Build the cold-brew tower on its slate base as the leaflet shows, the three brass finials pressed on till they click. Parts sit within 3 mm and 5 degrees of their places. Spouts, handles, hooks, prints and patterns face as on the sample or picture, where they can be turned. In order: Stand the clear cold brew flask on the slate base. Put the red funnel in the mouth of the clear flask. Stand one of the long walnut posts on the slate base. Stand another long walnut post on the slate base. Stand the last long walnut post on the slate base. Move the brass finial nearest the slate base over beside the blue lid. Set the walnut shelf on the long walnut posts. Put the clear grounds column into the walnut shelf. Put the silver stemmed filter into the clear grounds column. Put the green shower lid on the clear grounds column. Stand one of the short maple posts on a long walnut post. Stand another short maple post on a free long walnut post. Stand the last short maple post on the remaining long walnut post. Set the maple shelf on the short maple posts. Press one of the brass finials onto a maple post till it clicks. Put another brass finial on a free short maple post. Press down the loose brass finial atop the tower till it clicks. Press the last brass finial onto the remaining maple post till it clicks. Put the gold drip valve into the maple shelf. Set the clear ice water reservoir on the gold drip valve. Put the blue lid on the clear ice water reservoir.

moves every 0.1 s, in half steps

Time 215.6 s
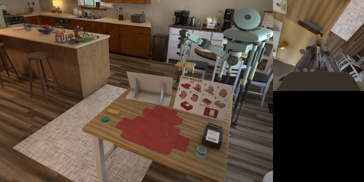C527 R617643723500600500493500600009e685618771

R500514500
R500518500
R498522499
R498526499
R496530498
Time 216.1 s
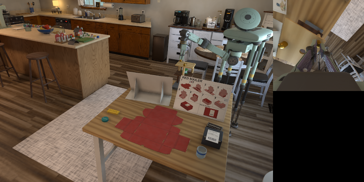C527 R618644723499600500493500600009e685618772

R496534500
R496538498
R496542498
R496546498
R494506499
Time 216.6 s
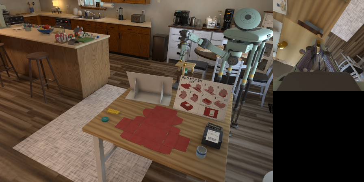C527 R618644723498600499493500600010e686618772

hold
R499506497500500500500
hold
hold
hold
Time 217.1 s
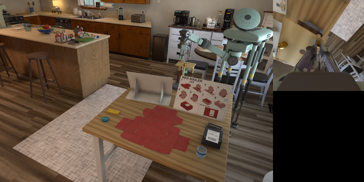C527 R617644723499600500493500600009e686618771

hold
R500490500501500498500
R504472497501500498535
R515450490
R532444483
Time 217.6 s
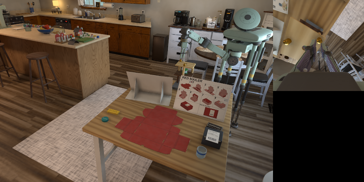C527 R619637722500600500493500600018e686615769

R557462467
R578492456
R587518452
R587536452
R587546449
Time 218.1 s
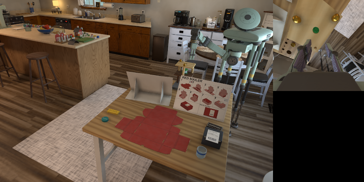C527 R641638709499600501493499600044e689613776

R586548451
R588550450e500510516
R587548452e500506509
R588548450e496508500
R588550447e493508492
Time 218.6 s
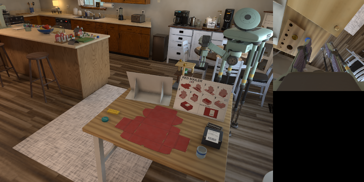C527 R664651696499600501493499600044e689616779

R587548449e491506486
R588548450e490506481
R586550451e489504474
R585554453e488504468
R581556455e483512464
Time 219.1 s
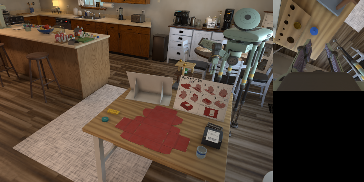C527 R688665682499600501493499600044e686616772

R578564456e472538455
R570572458e469548452
R564580462e477536454
R557586467
R548592474
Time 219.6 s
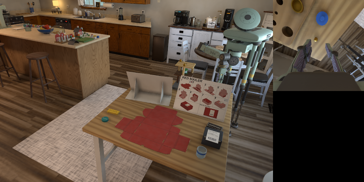C527 R705687672499600501493499600044e680625759

R533596481
R520592488
R513574493
R505550498498500499500
R500530500
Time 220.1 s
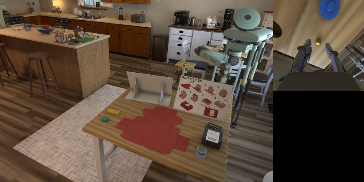C527 R710707669500600500493500600044e677634753

R498514499
hold
R500500500
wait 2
R500516500
R500532500
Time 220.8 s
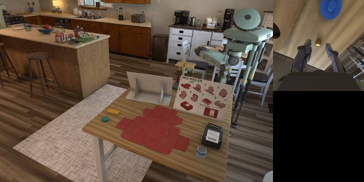C527 R710709669500600500493500600044e677636753

R498538499
R498532499
R500520500
R502508501
hold
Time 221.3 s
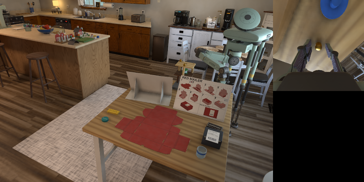C527 R710716669500600500493500600044e676639752

R500500500500500500468
hold
hold
hold
hold
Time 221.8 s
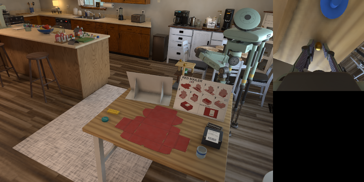C527 R710716669500600500493500600023e676639752

hold
hold
hold
hold
R500500500500500500490
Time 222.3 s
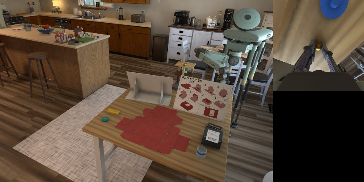C527 R710716669500600500493500600019e676639752

hold
hold
hold
hold
R499484502
R497464501
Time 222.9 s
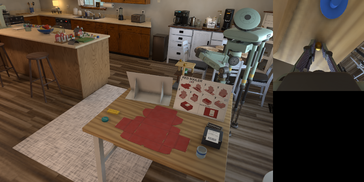C527 R709715669500600500493500600019e676638752

R491438504
R483420511
R469410520
R456408526
R443412533
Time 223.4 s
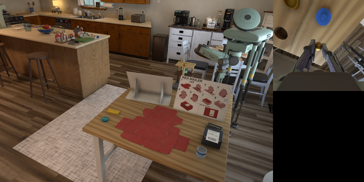C527 R703693673500600500493500600019e679629761

R437420537
R433428541
R427432542
R424434543
R424434543
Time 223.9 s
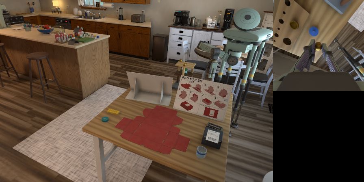C527 R684673685500600500493500600019e684624774

R427436542
R426434544
R426436544
R424434543
R427436542
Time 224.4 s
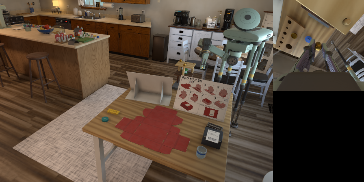C527 R664655697501600500493500600019e687620780

R427436542
R431442540
R438452535
R454476525
R474498515
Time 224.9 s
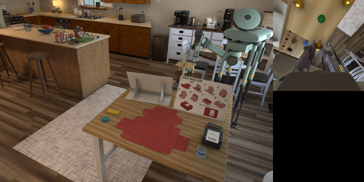C527 R647641707501600500493500600019e689617778

R487508507
R495508502
R498506499
hold
hold
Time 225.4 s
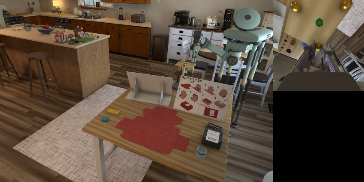C527 R645643708500600500493500600019e688617779

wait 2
R504500502
R506502501
R509504500
R511504501
R511506501
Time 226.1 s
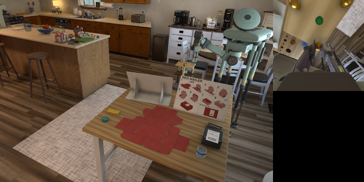C527 R647643708500600500493500600019e689618780

R506508501
R504508500
R502510501
R500510500
R500510500
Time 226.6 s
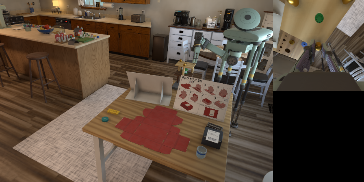C527 R648646708500600500493500600019e689619781

R500510500
R500510500
R500510500
R500512500
R500514500
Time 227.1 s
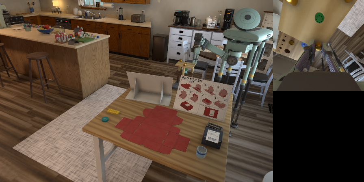C527 R648648708500600500493500600019e688620782

R498518499e500502504
R498522499
R498526499
R498502499500500500500
hold
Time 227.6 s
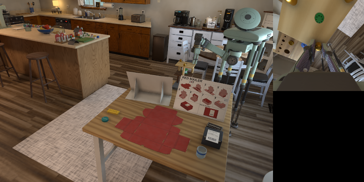C527 R648648708499600500493500600019e689619782

hold
hold
hold
hold
R500500500501500498514
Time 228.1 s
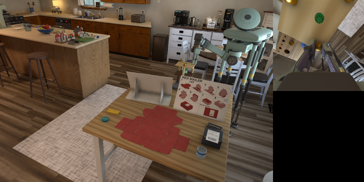C527 R648648708499600500493500600019e689619782

hold
hold
hold
hold
hold
R500484500
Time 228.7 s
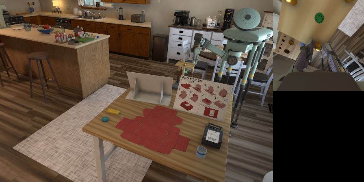C527 R648648708500600501493500600033e689619782

R501468498
R503454495
R507450488500500500530
R517472468
R526502448
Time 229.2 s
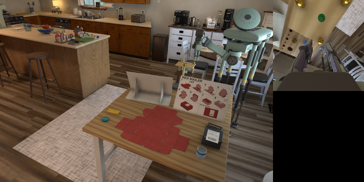C527 R650638705500600500493500600041e689614777

R532534433
R535554426
R537564422
R537564422
R537564422
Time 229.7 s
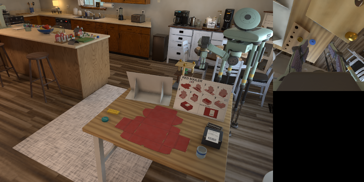C527 R659652685500600501493499600063e684618767

R537566422
R537566422
R536566424
R534570428
R533574431
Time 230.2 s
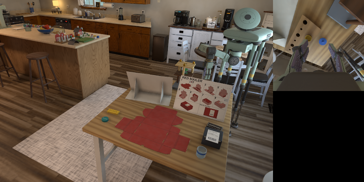C527 R669670664500600501493499600063e679625752

R529582438
R526588448497500501500
R518588462e492534473
R512584474
R508568486
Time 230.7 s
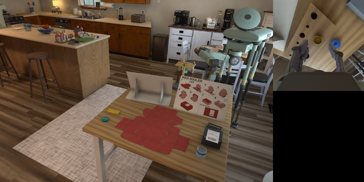C527 R675694651500600501494499600063e677634741

R503550495
R500526500
R500512500
R500504500
hold
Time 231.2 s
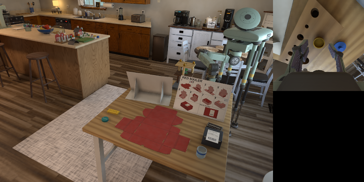C527 R675701650500600500493500600063e676638741

hold
hold
R497512501
R496524503
R496530503
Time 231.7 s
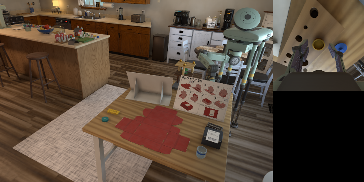C527 R675705651500600500493500600063e676639741

R499528502
R500516500
R500504500
hold
R500500500500500500468
hold
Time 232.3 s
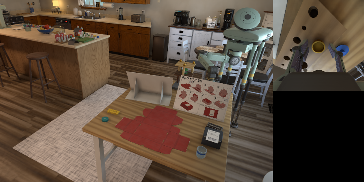C527 R675708651500600500493500600062e676641741

hold
hold
hold
hold
hold
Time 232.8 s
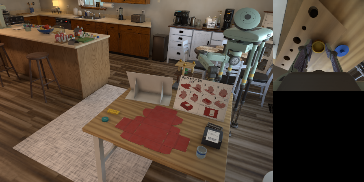C527 R675708651500600500493500600040e676641741

hold
hold
hold
R500484500
R500464500
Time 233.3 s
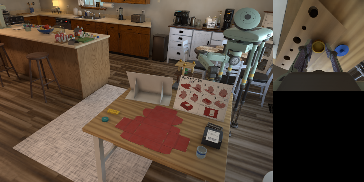C527 R675707651500600500493500600040e676641741

R499444502
R498430504
R493410508
R488400514
R480398525
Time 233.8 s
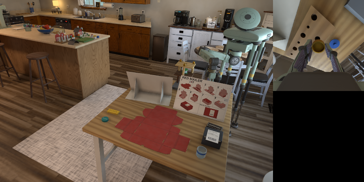C527 R673686653500600500493500600040e678631743

R470398534
R463406544
R457412550
R454420557
R452426560
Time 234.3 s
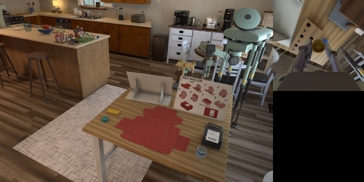C527 R663660665500600500493500600040e681620751

R444430565
R442434569
R441440571
R441440571
R441442571
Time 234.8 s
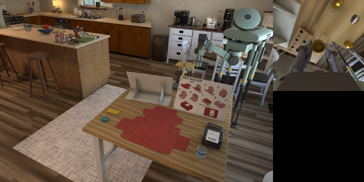C527 R648642684500600499493501600040e684614760

R440442572
R437448575
R438462573
R445492564
R460520549
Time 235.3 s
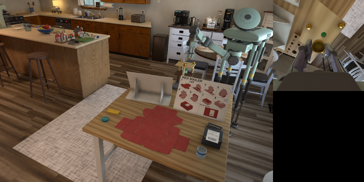C527 R632631703500600500493501600040e686611763

R475540530
R489544512
R496532503
R500516500
hold
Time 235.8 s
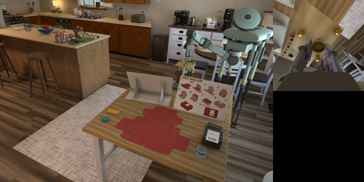C527 R628640707500600500493500600040e685616768

hold
hold
R500500500
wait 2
R500502500
R498506499
R498508499
R500508500
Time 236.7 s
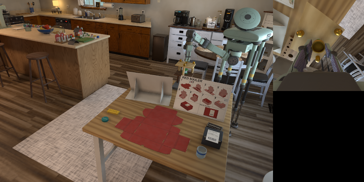C527 R628641707500600500493500600040e685616768

R500510500
R500510500
R500510500
R500508500
R500510500
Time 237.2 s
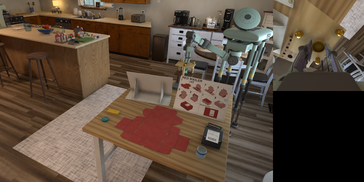C527 R628644707500600500493500600040e685618769

R500510500
R500510500
R500508500
R500508500
R500510500
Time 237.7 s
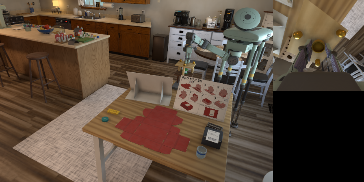C527 R628647707500600500493500600040e684619770

R500510500
R500510500
R500510500
R500510500
R500500500
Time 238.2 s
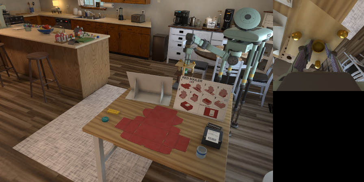C527 R628649707499600500493500600040e684620771

hold
hold
hold
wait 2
R499500502500500500513
hold
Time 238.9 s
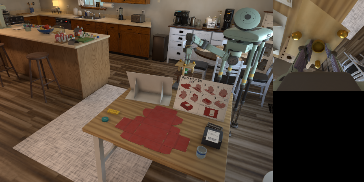C527 R628649707500600500493500600041e684620771

hold
hold
hold
hold
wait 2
R500486500
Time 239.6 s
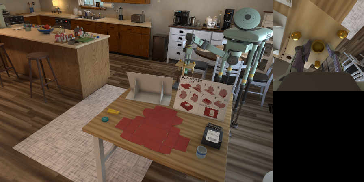C527 R628648708500600500493500600053e684620771

R501470498
R502456488500494500500
R503448474500488500526
R504458454500484500500
R505476441500482500500
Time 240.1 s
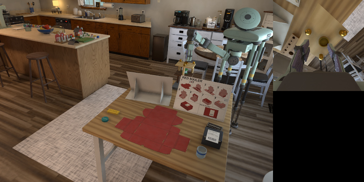C527 R629637700500600500484500599060e685615762

R503492447
R502498462500496500500
R502500483
hold
hold
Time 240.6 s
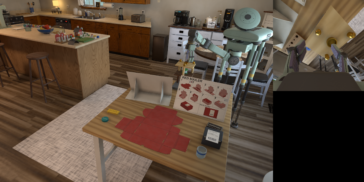C527 R629637694500600500481500598079e684614755

hold
B502498497
B506495493
B511491487
B515487482
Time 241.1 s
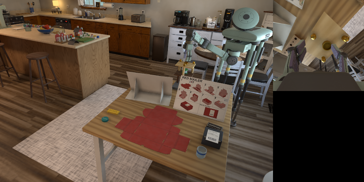C527 R623637699500600500483500599079e680614757

B518483476
B522480472
B526476467
B529473463
B532470458
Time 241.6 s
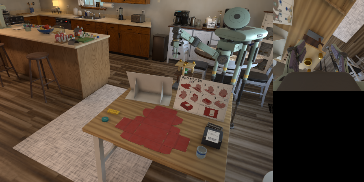C527 R595637723500600500496500600079e660614772

B535467454
B537465451
B540462448
B542460444
B544458442
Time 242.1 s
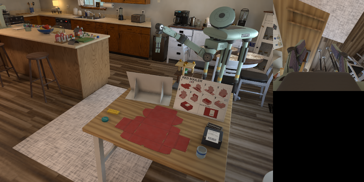C527 R556637769500600500516500599079e631614803

B545456441
B547455439
B548454437
B548453436
R500500500 B548453436
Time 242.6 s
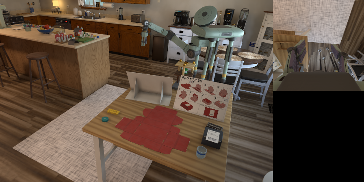C527 R523637832500600500539500592079e605614847

B548453436
B548453436
B547455438
B546456439
B545457440
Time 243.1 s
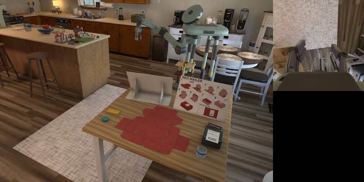C527 R507637902500600500560500580079e589614897

B543458443
B541461447
B539463450
B537465452
B534468455
